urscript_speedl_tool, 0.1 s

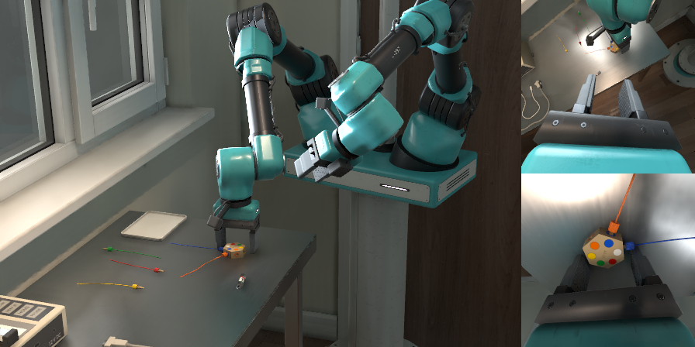R -70 818 1807, 1 100 1, -96 0 26, 66. L 87 587 1653, -64 64 43, 75 39 54, 38. Camera 1611, -1 34 94, 100 2 0

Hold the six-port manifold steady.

speedl(in_tool([0.001, -0.001, 0.004, 0.00, 0.00, 0.00]), a=5) # right
rq_move(184) # right
speedl(in_tool([0.000, 0.000, 0.000, 0.00, 0.00, 0.00]), a=5) # left
rq_move(151) # left
